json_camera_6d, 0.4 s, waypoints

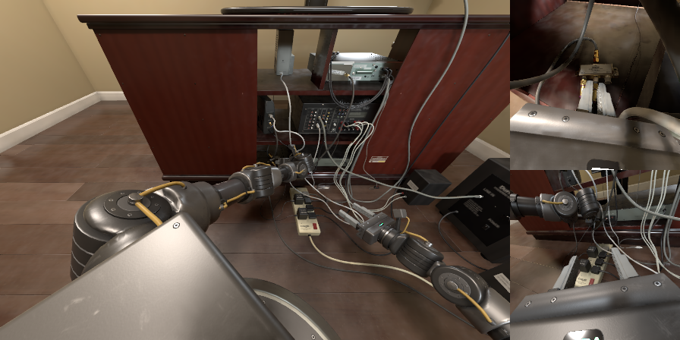R 344 147 619, -43 -39 81, 90 -29 33, 60. L 133 -43 954, -45 -6 89, 89 -2 45, 10. Head 45 41. Camera 616, 0 -75 -66
{"right": {"position": [0.344, 0.147, 0.619], "rotation": [-0.109, -0.871, -0.479, 0.898, -0.293, 0.329], "gripper": 0.060}, "left": {"position": [0.133, -0.043, 0.954], "rotation": [0.013, -0.998, -0.060, 0.894, -0.015, 0.448], "gripper": 0.010}, "head": [0.780, 0.722]}

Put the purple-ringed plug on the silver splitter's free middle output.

{"right": {"position": [0.344, 0.147, 0.620], "rotation": [-0.108, -0.872, -0.478, 0.898, -0.292, 0.329], "gripper": 0.060}, "left": {"position": [0.132, -0.038, 0.941], "rotation": [-0.112, -0.989, -0.099, 0.944, -0.137, 0.300], "gripper": 0.000}, "head": [0.782, 0.721]}
